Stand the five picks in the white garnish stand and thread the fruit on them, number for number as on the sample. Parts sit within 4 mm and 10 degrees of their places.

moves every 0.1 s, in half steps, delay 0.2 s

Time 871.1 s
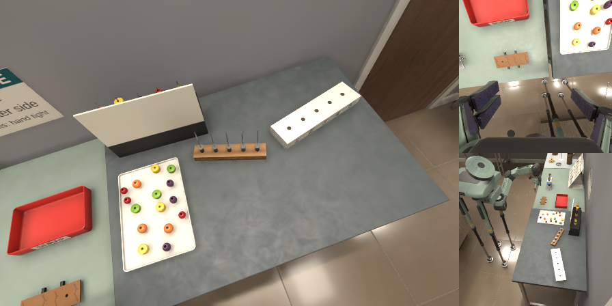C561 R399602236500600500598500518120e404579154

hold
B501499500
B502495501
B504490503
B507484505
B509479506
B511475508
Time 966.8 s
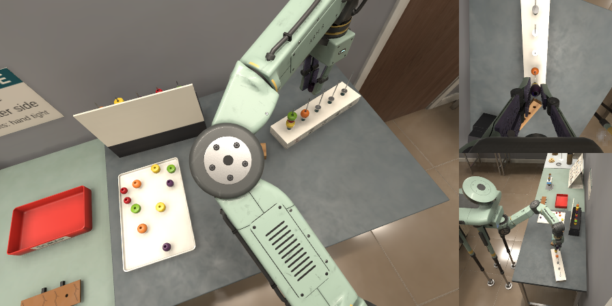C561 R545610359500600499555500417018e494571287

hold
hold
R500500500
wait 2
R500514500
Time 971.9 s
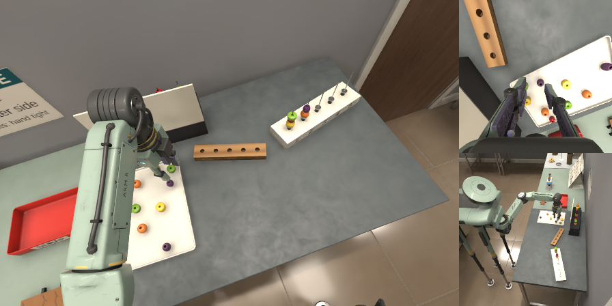C561 R446633313501600500480500402034e457592226

R406520459500516503500e500506484
R413522461500514500500
R436524470500510500500
R463520484
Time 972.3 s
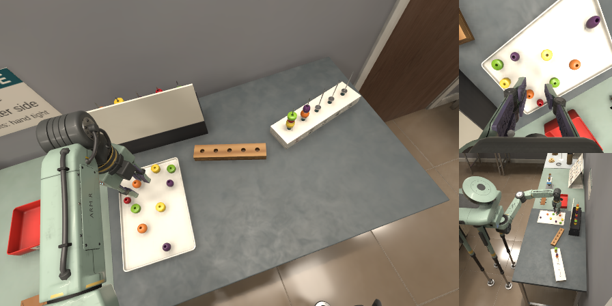C561 R425637304500600500467500405034e457592221

R485512494500502503500
hold
hold
hold
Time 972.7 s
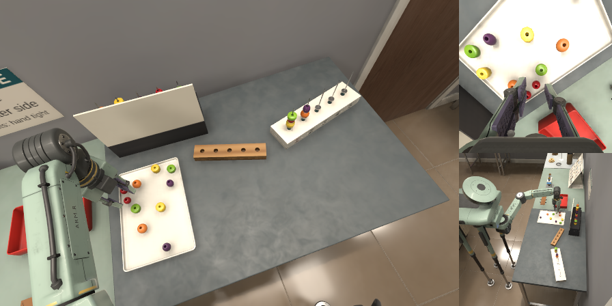C561 R416641300501600500463500407034e457595221

hold
R500512500500500500491
R500524497
R500534497
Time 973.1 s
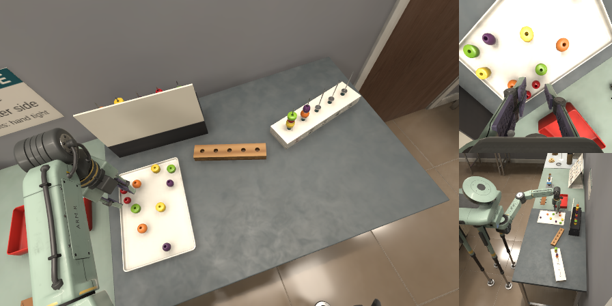C561 R416641300500600500463500407034e457595221

R499536498
R500534500e499510496
R500524500
R500510500
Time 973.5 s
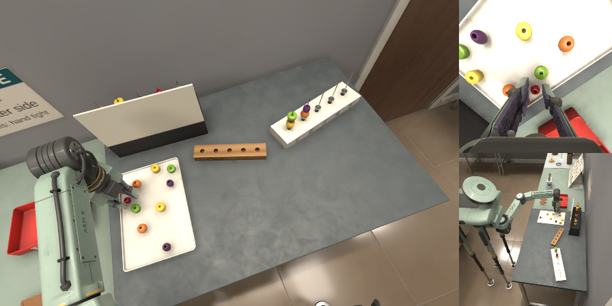C561 R415648299500600500463500407025e456599220

R500504500
hold
hold
R500500500500500500490
hold
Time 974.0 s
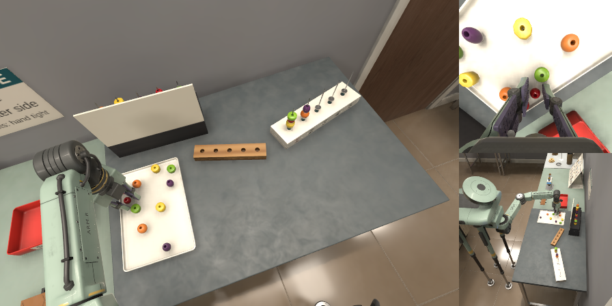C561 R415650299500600500463500407025e456599219

hold
hold
R500498500
R501486502500500500496
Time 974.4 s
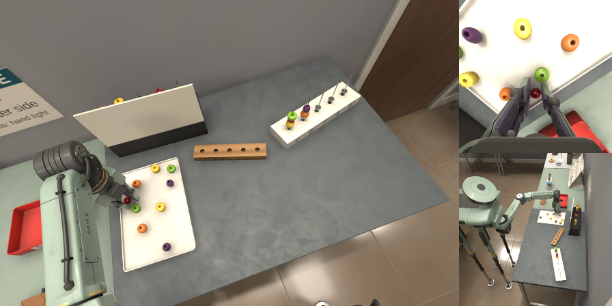C561 R415650299500600500463500407019e456599219

R505472503500498500500
R529460513500494500500
R556456526500492500500
R578456537500488500500e505472509
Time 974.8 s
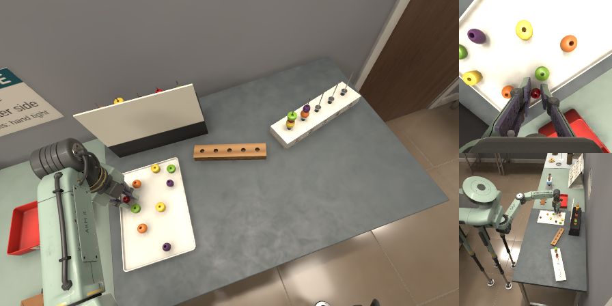C561 R416647300500600500463500407019e456598220

R590460542500484500500e506468513
R593466543500482500500e505472519
R597468544500482497500e505476525
R598470543500480497500e506474529
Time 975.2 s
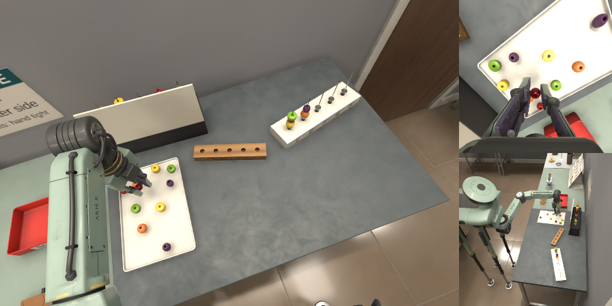C561 R430638306499600500471500404019e457593221

R598468546500478497500e507474533
R597470544500478500500e508474540
R598472546499478498500e510474544
R598474546500478497500e513472547
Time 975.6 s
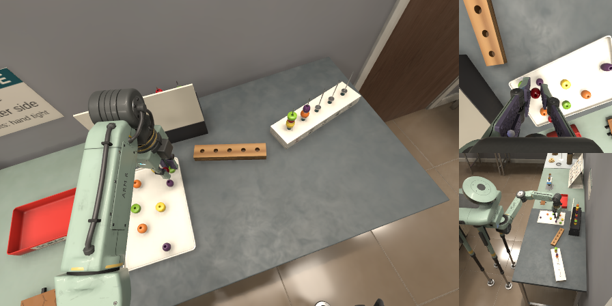C561 R451632315500600500486500401019e458587227

R595474546502476499500e515470550
R594474544500476500500e518470553
R598474546500476500500e522470557
R597474544500476500500e526470556
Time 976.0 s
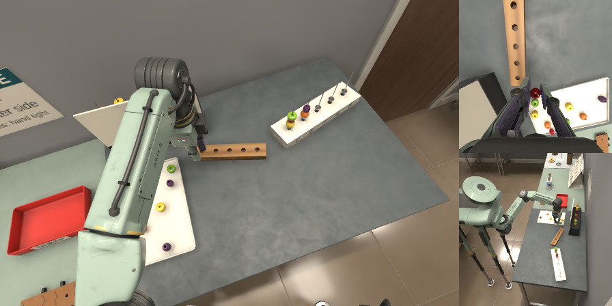C561 R471626325500600500502500400019e461581236

R597474544502476499500
R595474546502478499500e524496569
R598476546502478499500e526498572
R597478544500478500500e536488571
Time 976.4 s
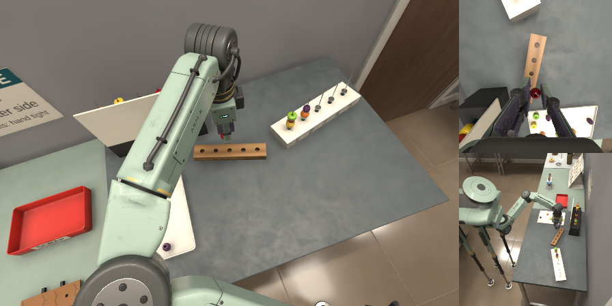C561 R491621334499600500520500402019e467575249

R598476546500478500500e540492576
R599476547502478499500e542502579
R599478547502478499500
R600480545500480500500
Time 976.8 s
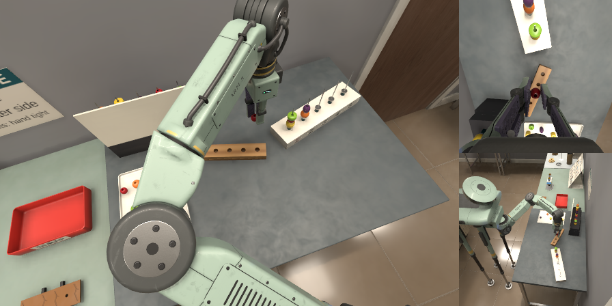C561 R512615344499600500535500406019e473573264

R600480545500482500500e565480566
R596486543502484499500e564482558
R589490541502486499500e562488553
R568502532502492499500e547498541
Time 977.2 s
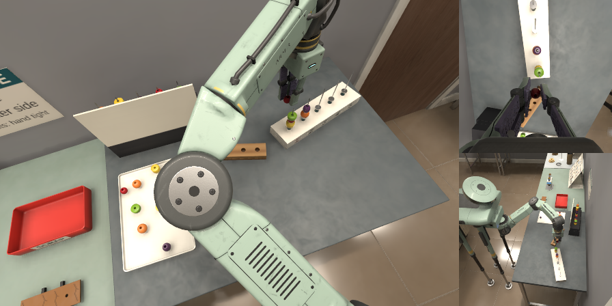C561 R533611353499600499548500412019e485571280

R539510519502496499500
R514510507502498499500
hold
R500500500
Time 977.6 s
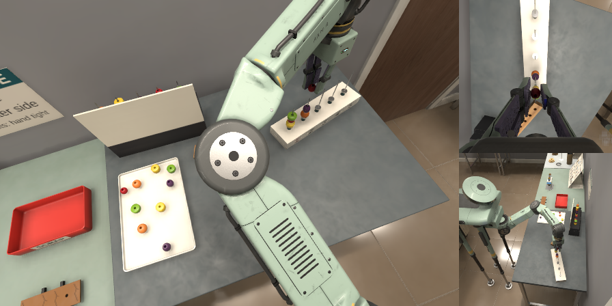C561 R547611360500600500554500416019e496570289

hold
R500500500
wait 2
R500514500
R499530498
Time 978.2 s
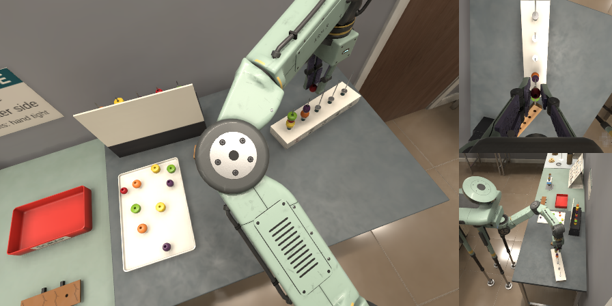C561 R547611360500600500555500416019e496571289

R497540500
R497542500
R500544500e492512499
R500542500
